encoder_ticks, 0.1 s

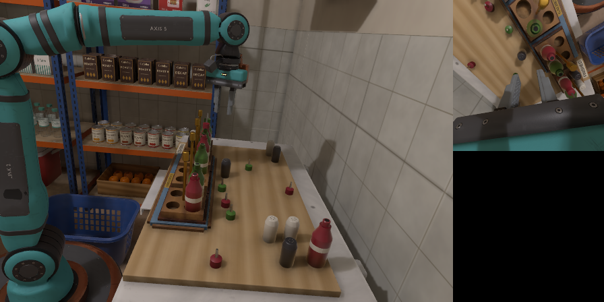R joints -20 -3 89 0 94 -52, 584 188 245, 0 1 -100, -95 31 0, 30. Camera 603 -657 472, 0 92 -39, 99 4 9
1825,2009,3064,2053,3116,1452,30

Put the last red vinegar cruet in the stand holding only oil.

1910,2038,3033,2048,3123,1350,30
